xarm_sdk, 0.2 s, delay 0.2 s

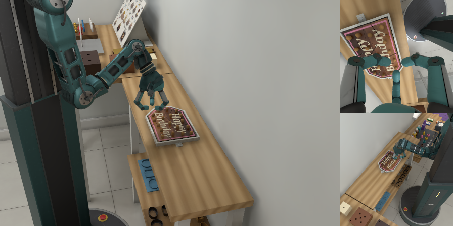R 151 321 104, 1 1 -100, -97 -25 -1, 27, tips 0 -23 137, 19 11 136, -19 11 136. Base. Camera 1023 -498 856, -58 61 -54, 71 70 3
arm.set_servo_cartesian([150.9, 321.4, 103.7, -179.5, 0.3, -75.3])
arm.set_gripper_position(157)
arm.move_thumb(0.0, -22.5, 136.7)
arm.move_index(18.8, 10.9, 136.4)
arm.move_middle(-18.8, 10.9, 136.3)
base.move(0.0, 0.0, 0.0)

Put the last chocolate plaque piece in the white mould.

arm.set_servo_cartesian([139.0, 300.6, 109.0, -179.7, 0.0, -75.4])
arm.set_gripper_position(159)
arm.move_thumb(0.0, -22.4, 136.7)
arm.move_index(19.3, 10.7, 136.5)
arm.move_middle(-19.3, 10.7, 136.5)
